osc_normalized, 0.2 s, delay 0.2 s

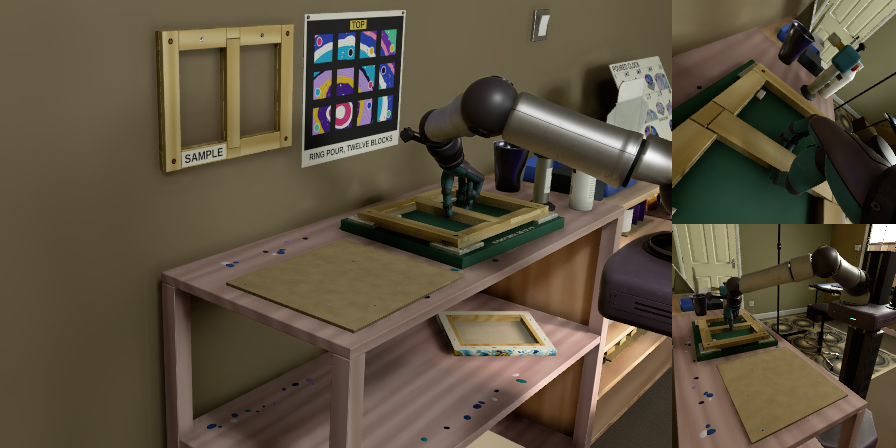R 630 -254 47, 1 -2 -100, -9 -100 1, 31, tips 15 23 124, 24 69 125, 6 69 125, -10 43 56, -22 42 51. Base. Camera -258 1335 584, 58 -75 -31, -78 -62 3

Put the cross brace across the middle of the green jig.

[-0.008, -0.012, 0.088, 0.007, -0.002, 0.012, 0.09, 0.000, -0.022, 0.000, 0.000, 0.031, 0.000, 0.000, 0.031, 0.001, 0.002, -0.003, 0.013, -0.002, -0.013, 0.026, 0.000, 0.000, 0.000]
